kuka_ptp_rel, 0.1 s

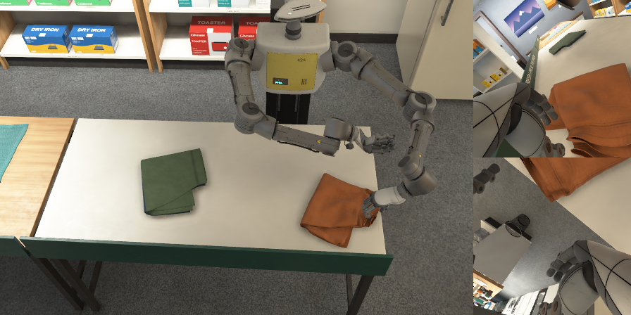R joints 94 12 -85 78 -49 19 -36, 498 391 244, -4 98 18, -7 18 -98, 44, tips 14 21 134, 25 80 136, 7 81 136, -11 81 131. L joints 71 61 -57 67 124 -75 -64, 728 330 117, 2 -10 -99, -16 98 -10, 40, tips 14 -23 134, 25 -79 136, 6 -79 136, -11 -79 131. Torso joints 623. Base. Camera 1702 -54 1693, -60 -8 -79, -8 100 -4

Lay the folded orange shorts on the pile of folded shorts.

R: PTP_REL {A1 -1.32, A2 0.96, A3 0.53, A4 1.56, A5 6.10, A6 -4.80, A7 7.28}
R: GRIP(43.3)
L: PTP_REL {A1 -0.31, A2 -0.11, A3 -0.04, A4 0.00, A5 -0.07, A6 0.27, A7 -0.22}
L: GRIP(39.6)
SET_torso({t1 4.1})
